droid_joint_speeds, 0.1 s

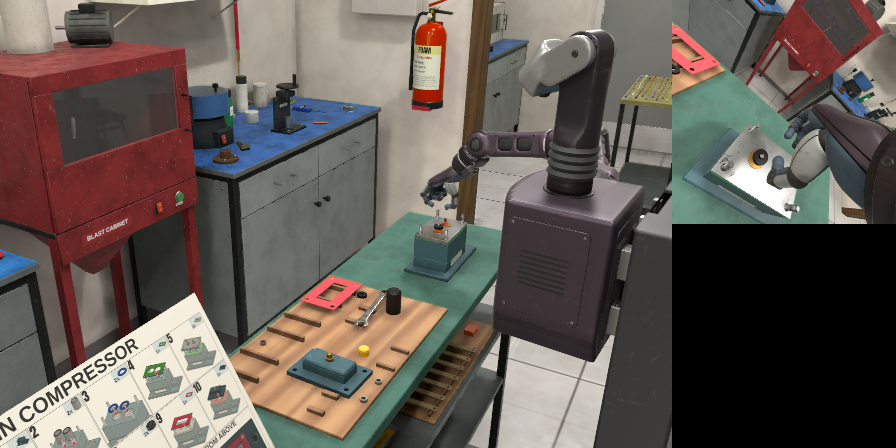R joints 100 80 -112 72 107 -44 -20, 494 -511 161, -1 0 -100, 100 9 -1, 17, tips 14 19 91, 14 60 92, 6 37 62, -8 33 55, -18 33 50. Torso joints 736. Base. Camera -192 895 775, 54 -75 -39, -81 -58 0

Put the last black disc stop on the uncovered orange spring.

[-0.06, -0.03, 0.01, -0.12, 0.14, 0.01, -0.14, 0.79, 0.000, 0.000, 0.000, 0.000, 0.000, 0.000, 0.000, 0.000, 0.000, 0.000, 0.000, 0.000, 0.000, 0.000, 0.000, 0.000, 0.009, -0.070, 0.00]
